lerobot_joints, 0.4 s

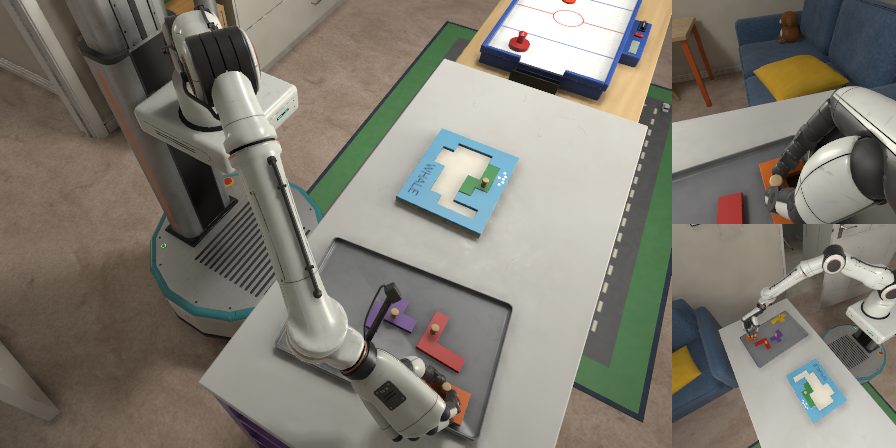R joints 34 59 68 -95 -40 141, 823 -290 36, 31 54 -78, 87 -49 1, 1, tips 21 50 177, 24 81 178, 8 62 100, -14 57 88, -30 57 80. Torso joints 463. Base. Camera 785 -582 856, -31 49 -82, 85 53 0
{"j1.pos": 34.0, "j2.pos": 58.7, "j3.pos": 68.4, "j4.pos": -95.5, "j5.pos": -40.2, "j6.pos": 140.6, "grip.pos": 1, "thumb_x.pos": 21.3, "thumb_y.pos": 49.6, "thumb_z.pos": 176.7, "index_x.pos": 23.6, "index_y.pos": 81.0, "index_z.pos": 178.3, "middle_x.pos": 8.3, "middle_y.pos": 62.4, "middle_z.pos": 99.7, "ring_x.pos": -14.1, "ring_y.pos": 56.9, "ring_z.pos": 88.5, "little_x.pos": -29.9, "little_y.pos": 56.5, "little_z.pos": 79.6, "t1.pos": 463.3, "forward.pos": 0.0, "left.pos": 0.0, "turn_left.pos": 0.0}

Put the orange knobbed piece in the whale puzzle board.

{"j1.pos": 34.2, "j2.pos": 57.1, "j3.pos": 69.8, "j4.pos": -94.1, "j5.pos": -40.4, "j6.pos": 140.2, "grip.pos": 0, "thumb_x.pos": 22.3, "thumb_y.pos": 56.6, "thumb_z.pos": 174.7, "index_x.pos": 23.8, "index_y.pos": 73.8, "index_z.pos": 176.2, "middle_x.pos": 9.2, "middle_y.pos": 62.6, "middle_z.pos": 93.4, "ring_x.pos": -13.9, "ring_y.pos": 58.4, "ring_z.pos": 81.9, "little_x.pos": -29.9, "little_y.pos": 58.0, "little_z.pos": 75.4, "t1.pos": 463.4, "forward.pos": 0.0, "left.pos": -0.1, "turn_left.pos": 0.0}
